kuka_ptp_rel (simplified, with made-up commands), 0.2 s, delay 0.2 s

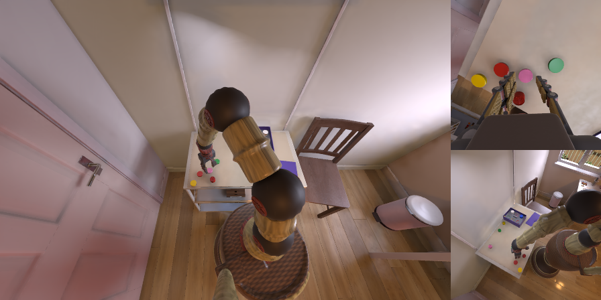R joints -9 17 40 98 0 24 -7, 517 82 62, 0 0 -100, 27 -96 0, 48. Torso joints 230. Base. Camera 44 165 950, 52 -22 -83, -38 -92 0

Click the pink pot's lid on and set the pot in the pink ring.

PTP_REL {A1 0.05, A2 1.32, A3 0.53, A4 -0.72, A5 -0.05, A6 -1.03, A7 -0.01}
